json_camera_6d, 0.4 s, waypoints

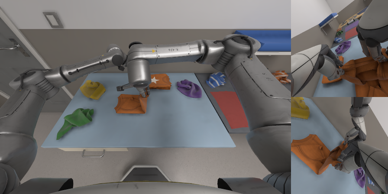R -8 -15 549, 19 66 73, -10 -73 68, 0, tips 17 44 135, 22 59 135, 8 58 136, -11 51 131. L -12 -117 642, 19 65 73, -93 36 -8, 0, tips 16 -36 134, 25 -52 135, 5 -52 136, -11 -52 131. Base. Head 0 48. Camera 1340, 0 -67 -75
{"right": {"position": [-0.008, -0.015, 0.549], "rotation": [-0.976, 0.204, 0.073, -0.101, -0.727, 0.679], "gripper": 0.000, "thumb": [0.017, 0.044, 0.135], "index": [0.022, 0.059, 0.135], "middle": [0.008, 0.058, 0.136], "ring": [-0.011, 0.051, 0.131]}, "left": {"position": [-0.012, -0.117, 0.642], "rotation": [0.309, 0.668, -0.677, -0.932, 0.355, -0.075], "gripper": 0.000, "thumb": [0.016, -0.036, 0.134], "index": [0.025, -0.052, 0.135], "middle": [0.005, -0.052, 0.136], "ring": [-0.011, -0.052, 0.131]}, "base": [0.000, 0.000, 0.000], "head": [-0.001, 0.837]}

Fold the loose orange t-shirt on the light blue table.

{"right": {"position": [-0.048, -0.008, 0.557], "rotation": [-0.955, 0.282, 0.088, -0.146, -0.708, 0.691], "gripper": 0.000, "thumb": [0.023, 0.086, 0.111], "index": [0.021, 0.039, 0.125], "middle": [0.006, 0.043, 0.129], "ring": [-0.011, 0.052, 0.131]}, "left": {"position": [-0.052, -0.110, 0.649], "rotation": [0.305, 0.654, -0.692, -0.918, 0.396, -0.031], "gripper": 0.000, "thumb": [0.022, -0.077, 0.113], "index": [0.019, -0.030, 0.124], "middle": [0.006, -0.039, 0.128], "ring": [-0.011, -0.052, 0.131]}, "base": [0.000, 0.000, 0.000], "head": [-0.001, 0.837]}
